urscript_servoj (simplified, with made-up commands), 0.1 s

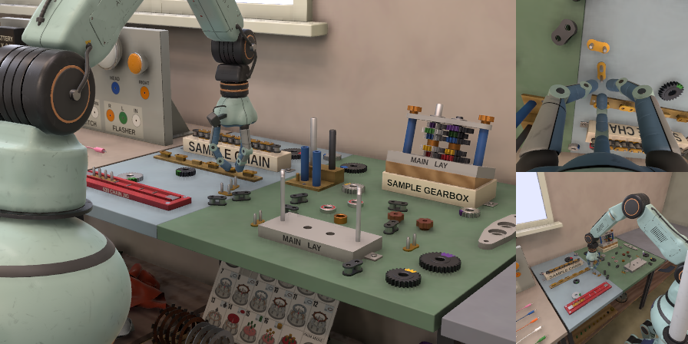R joints -13 39 90 -2 43 -59, 521 126 51, 0 1 -100, 29 96 1, 16, tips 0 -15 146, 14 8 146, -14 8 146. Torso joints 258. Base. Camera -628 -909 480, 73 62 -28, 64 -77 -1
servoj([-0.2244, 0.6746, 1.5648, -0.0425, 0.7505, -1.0264])
rq_move(227)
set_thumb([0.000, -0.015, 0.146])
set_index([0.014, 0.008, 0.146])
set_middle([-0.014, 0.008, 0.146])
set_torso([0.258])
set_base([0.000, 0.000, 0.0000])

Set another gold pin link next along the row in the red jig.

servoj([-0.2249, 0.6859, 1.5676, -0.0440, 0.7365, -1.0238])
